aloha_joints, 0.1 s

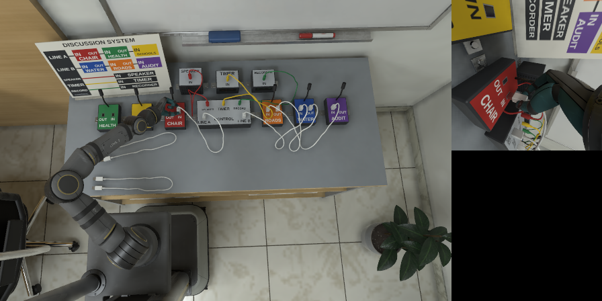R joints -48 61 -63 104 27 4 -21, 572 -132 70, 0 -72 -69, 100 -1 1, 5, tips 13 27 104, 13 51 106, 6 38 55. Torso joints 477. Base. Camera 113 -289 1280, 23 -2 -97, -4 -100 2
[-0.837, 1.060, -1.094, 1.813, 0.472, 0.065, -0.369, 0.06, 0.013, 0.027, 0.104, 0.013, 0.051, 0.106, 0.006, 0.038, 0.055, 0.477, 0.000, 0.000, 0.000]

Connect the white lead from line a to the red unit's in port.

[-0.829, 1.061, -1.089, 1.808, 0.472, 0.063, -0.370, 0.00, 0.014, 0.034, 0.102, 0.014, 0.044, 0.104, 0.006, 0.038, 0.055, 0.477, 0.000, 0.000, 0.000]
